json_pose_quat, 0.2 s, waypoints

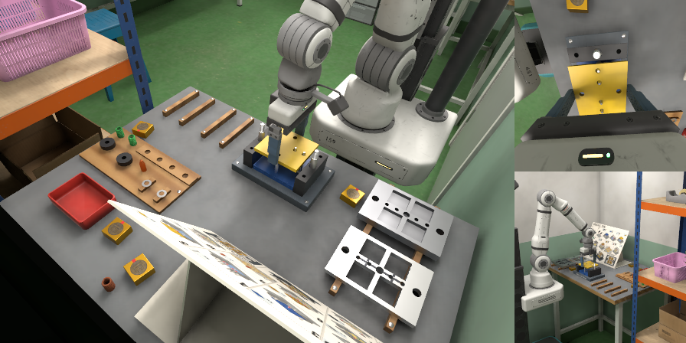R 394 -66 88, 0 0 -100, 100 1 0, 96. Camera 850 153 545, -57 -36 -74, -58 81 6
{"arm": {"position": [0.394, -0.066, 0.088], "rotation": [0.000, 0.705, 0.709, 0.000], "gripper": 0.096}}

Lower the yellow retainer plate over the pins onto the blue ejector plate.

{"arm": {"position": [0.394, -0.066, 0.085], "rotation": [0.001, 0.705, 0.709, 0.001], "gripper": 0.086}}
